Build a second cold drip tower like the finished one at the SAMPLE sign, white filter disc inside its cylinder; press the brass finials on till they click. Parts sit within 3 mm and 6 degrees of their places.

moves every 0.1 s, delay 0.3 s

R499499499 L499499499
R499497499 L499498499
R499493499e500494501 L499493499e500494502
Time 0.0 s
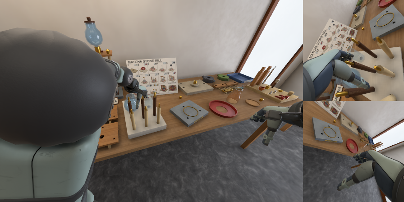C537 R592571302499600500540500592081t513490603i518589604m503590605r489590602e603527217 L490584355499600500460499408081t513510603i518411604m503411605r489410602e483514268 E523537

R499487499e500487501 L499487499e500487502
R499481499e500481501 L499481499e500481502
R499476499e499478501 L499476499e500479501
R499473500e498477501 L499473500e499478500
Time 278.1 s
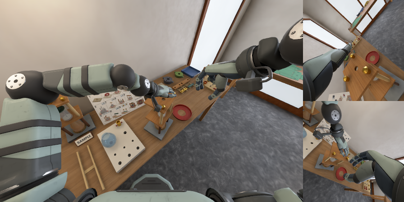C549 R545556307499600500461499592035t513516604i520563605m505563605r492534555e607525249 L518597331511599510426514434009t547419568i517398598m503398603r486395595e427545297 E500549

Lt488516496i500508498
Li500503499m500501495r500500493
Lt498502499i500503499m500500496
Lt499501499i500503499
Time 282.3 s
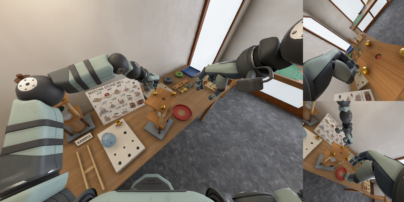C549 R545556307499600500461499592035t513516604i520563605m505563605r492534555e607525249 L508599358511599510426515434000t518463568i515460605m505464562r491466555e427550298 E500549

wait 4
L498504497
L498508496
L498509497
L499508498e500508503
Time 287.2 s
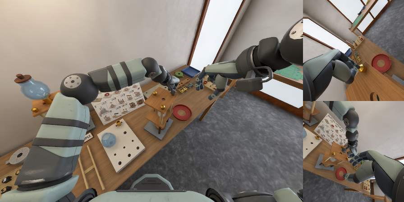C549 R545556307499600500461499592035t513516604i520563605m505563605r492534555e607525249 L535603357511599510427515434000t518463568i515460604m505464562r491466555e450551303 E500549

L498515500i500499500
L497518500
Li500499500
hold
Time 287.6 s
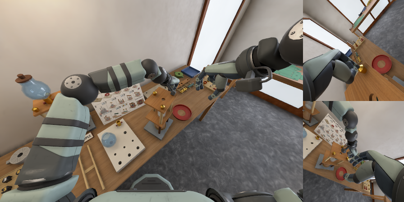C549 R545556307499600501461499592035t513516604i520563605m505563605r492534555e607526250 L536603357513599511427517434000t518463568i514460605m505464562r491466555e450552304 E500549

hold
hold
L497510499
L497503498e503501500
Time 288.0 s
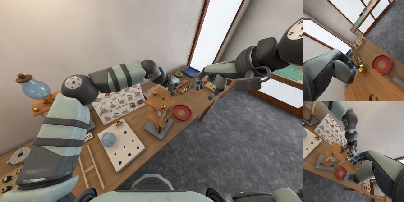C549 R545556308499600501461499592035t513516604i520563605m505563605r492534555e607526251 L536603358514598511427518434000t518463568i515461604m505464562r491466555e450553304 E500549

L497494498e504498500
L497485498
L494475500500502501500
L488472501500503501500i500498501
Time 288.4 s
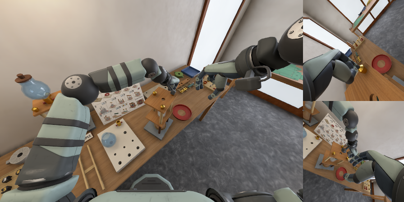C549 R545556307499600500461499592035t513516604i520563605m505563605r492534555e607525250 L535602357511599510427515434000t518463568i515461604m505464562r491466555e450552303 E500549

L476477505500504501500
L463486510499505501500
L453498512499506501500
L449508511499506501500
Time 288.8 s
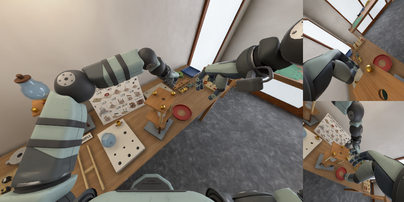C549 R545556307499600501461499592035t513516604i520563605m505563605r492534555e607525249 L530593358510599509424514437000t518463568i515460605m505464562r491466555e448547301 E500549

L450516507499506502500e468512500
L452521504499505502500
L455526501499505502500
L456530499499506502500
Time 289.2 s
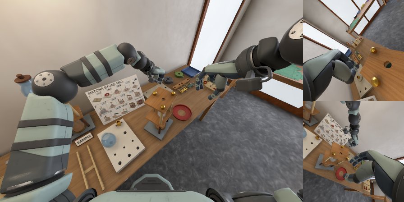C549 R545556307499600500461499592035t513516604i520563605m505563605r492534555e607525249 L510595363509599507418511443000t518463568i515459605m505464562r491466555e434549300 E500549

L458532498499506501500
L459534496499505501500
L461535494500505501500
L463536493500505502500e478521494
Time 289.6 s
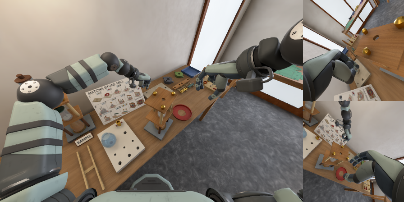C549 R545556307499600500461499592035t513516604i520563605m505563605r492534555e607525249 L493606364507600505414508449000t518463568i515459605m505464562r491466555e424553299 E500549

L464538491499505502500e481521494
L466539489499505502500
L467539488499505501500
L468539487499505501500
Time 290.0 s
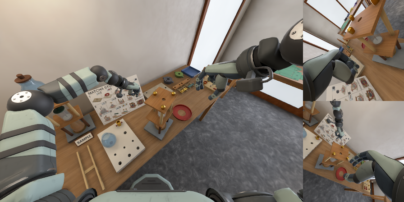C549 R545556307499600500461499592035t513516604i520563605m505563605r492534555e608525249 L477621362505600504410506456000t518463568i515459605m505464562r491466555e413561295 E500549

L468539486499505502500
L470539485499505502500
L470540485500505501500
L470540485500505501500
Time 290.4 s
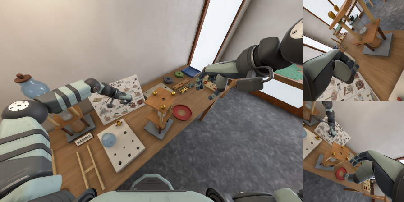C549 R545556307499600500461499592035t513516604i520563605m505563605r492534555e608525249 L461640356503600502407504464000t518463568i515459605m505464562r491466555e404569291 E500549

L470539486499505502500
L471537489499504502500e498519499
L476531492500503501500
L481525494
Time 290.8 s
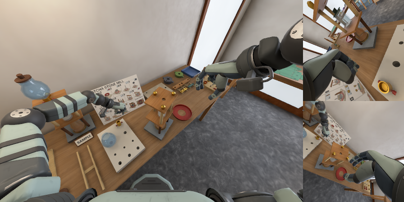C549 R545556307499600500461499592035t513516604i520563605m505563605r492534555e608525249 L448658350501600501404501471000t518463568i515459605m505464562r491466555e400576288 E500549

L486517496500501500500
L491511498
L496505499
L499501499500500501500
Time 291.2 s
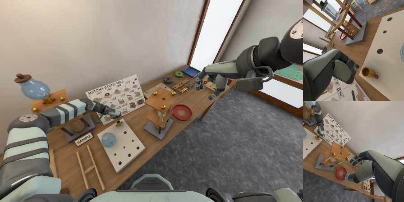C549 R545556307499600500461499592035t513516604i520563605m505563605r492534555e608525249 L439669348501600500404501474000t518463568i515459605m505464562r491466555e400582287 E500549

hold
hold
hold
L501499499
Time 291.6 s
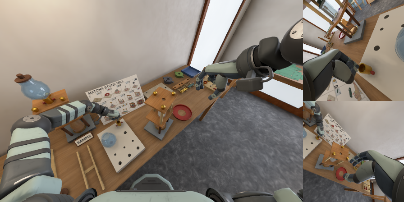C549 R545556307499600500461499592035t513516604i520563605m505563605r492534555e608525249 L438671348500600500403500474000t518463568i515459605m505464562r491466555e400583287 E500549

L502499499
hold
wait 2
Lt500500502i499498501m500500501
Lt499502515i499486503m499499510
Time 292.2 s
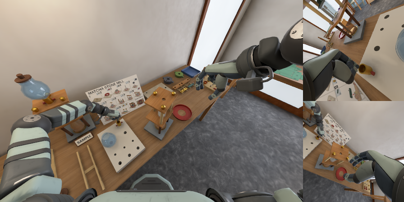C549 R545556307499600500461499592035t513516604i520563605m505563605r492534555e608525249 L438671348500600500403500474000t518463568i515459605m505464562r491466555e400583288 E500549

Lt497516532i501468503m499491527
Lt496536534i502462501m499467539
Lt496544521i504467498m501450532
Li505476496m501459516
Lt499518499m501475503
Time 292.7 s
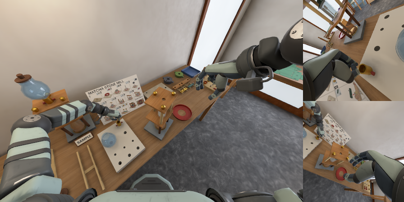C549 R545556307499600500461499592035t513516604i520563605m505563605r492534555e608525249 L438671348500600500403500474017t515475597i515435609m504456589r491466555e400582288 E500549

Lt499508499m500490500
Lm500495500
L501499499
Li500499500
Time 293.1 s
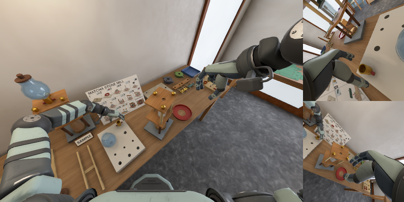C549 R545556307499600500461499592035t513516604i520563605m505563605r492534555e608525249 L438671348500600500403500474081t513509604i520412605m505413606r491466555e400582288 E500549

L501502498t500492501i500503501m500503500
L501508498t500489501i500507501m500507500
L501514498t500487501i500510501m500510500
L500516499t500489501i500509500m500511500
L500514499t500495500m500511500
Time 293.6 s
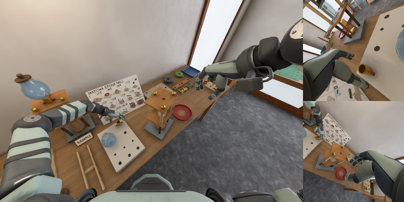C549 R545556307499600500461499592035t513516604i520563605m505563605r492534555e608525249 L439672348500600500403500474081t512507604i520413605m505412605r491466555e400583288 E500549

L500511499t500496500i500505499m500505500
L500506499i500502500m500504500
L500502499i500503500
Lt500497500i500499500
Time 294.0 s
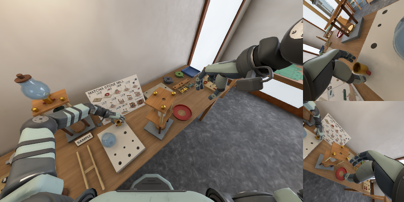C549 R545556307499600500461499592035t513516604i520563605m505563605r492534555e608525249 L439679347500600500403500474057t513495605i520425606m505426605r491466555e402587289 E500549

Lt500492500i500502500m500503500r500500499
Lt500499500i500500499m500501500r501500500
Lt500498500i500503500m500504500r500500501
Lt500497500i500504500m500505500r500500501
Li500505500
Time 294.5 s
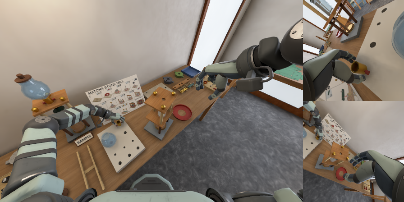C549 R545556307499600500461499592035t513516604i520563605m505563605r492534555e608525249 L439679347500600500403500474051t513491605i520427606m505428606r491466555e403588289 E500549

Lt500496500m500505500
Lt500496500i500504500m500505500
Lt500496500i500505500m500506500
Lt500496500i500505500m500505500
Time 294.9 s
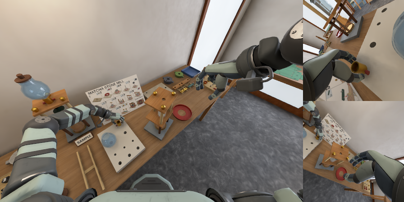C549 R545556307499600500461499592035t513516604i520563605m505563605r492534555e608525249 L439679347500600500403500474043t513488605i519431606m505433606r492466556e403588289 E500549

Lt500496500i500505500m500506500
Lt500496500i500505500m500506500
Lt500498500i500505500m500506500
Lt500501500i500505500m500500499
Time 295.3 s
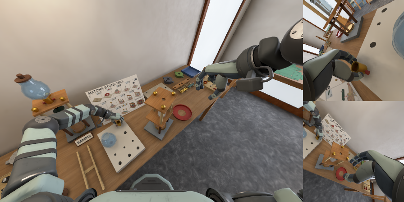C549 R545556307499600500461499592035t513516604i520563605m505563605r492534555e608525249 L439679347500600500403500474033t513483605i519436605m505439606r492466556e403588289 E500549

Li500505500
Li500506500
Lt500492498i500502499m500505499r500500499
Lt501487498i500503499m500507499r500500497
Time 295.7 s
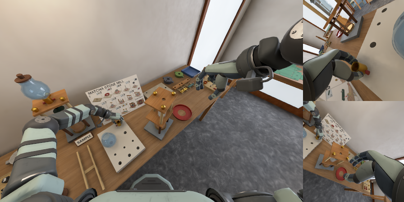C549 R545556307499600500461499592035t513516604i520563605m505563605r492534555e608525249 L439679348500600500403500474029t513483605i520442606m505442606r492466556e403588289 E500549

Lt501490498i500501499m500505499
Lt501490498i500503499
Lt501489498i499504499m500505498r500500498
Li499505499m500506498r500500498
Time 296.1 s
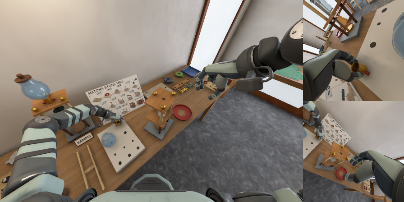C549 R545556307499600500461499592035t513516604i520563605m505563605r492534555e608525249 L439679348500600500403500474026t513482605i520443605m505444605r492466554e403588289 E500549

Lt501489498r500500498
Lt501488498r500500498
L501495499r500500498
L501488499m500506498r500500498
L500480499t501487497i499506498m500507498r500499498
L500476498r500499498
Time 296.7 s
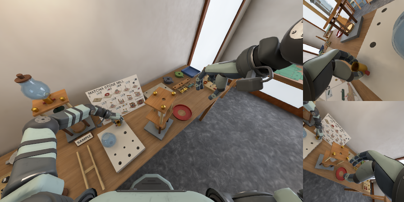C549 R545556307499600500461499592035t513516604i520563605m505563605r492534555e608525249 L439679347500600500403500474026t513482605i520443605m505444605r492466551e402587289 E500549

L503471498t501486496
L506468498500499500500t501485496i499507498m500508497r500499499e493485496
L511463499500498500500r500499499e493486495
L517456499500498500500e494482496
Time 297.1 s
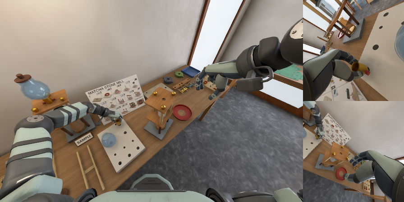C549 R545556307499600500461499592035t513516604i520563605m505563605r492534555e608525249 L439673347500600500403500474025t513481605i520443605m505444605r492465548e400583288 E500549

L522450500500497500500e499477497
L524449499500497500500
L526449499500497500500
L527450499499497500500
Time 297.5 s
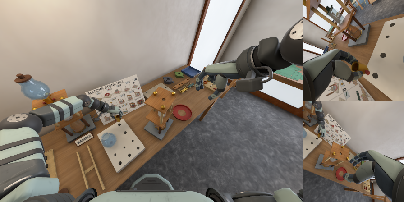C549 R545556307499600500461499592035t513516604i520563605m505563605r492534555e608525249 L443657347500600500404500472025t513481604i520443605m505444605r492464547e397576285 E500549

L528450500499498500500
L528450500500498500500
L530452499500497500500e511482505
L531453499500497499500
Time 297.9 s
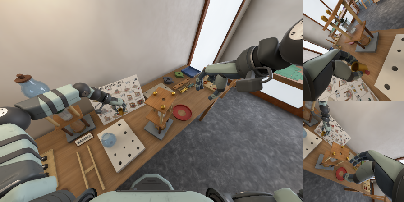C549 R545556307499600500461499592035t513516604i520563605m505563605r492534555e608525249 L455633348499600500406499467025t513481604i520443605m505444605r492464547e398563285 E500549

L533454499500497500500
L535455499500497500500
L537458499500497500500
L539460499500497500500
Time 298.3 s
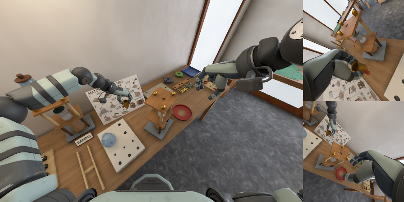C549 R545556307499600500461499592035t513516604i520563605m505563605r492534555e607525249 L466615348500600500407500464025t513481604i520443605m505444605r492464547e402557286 E500549

L542463499500496500500
L545467499500496500500
L548473498500497500500e539486511
L550479498500497500500e541490511
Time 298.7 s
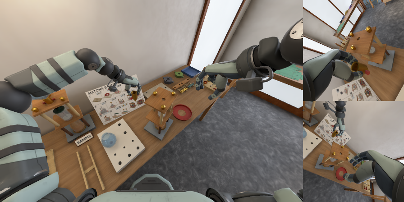C549 R545556307499600500461499592035t513516604i520563605m505563605r492534555e607525249 L484596348499600500409499459025t513481604i520443605m505444605r492464547e416544290 E500549

L551488498501496499500
L549499498501496500500
L541510498500497500500
L528519498500498500500
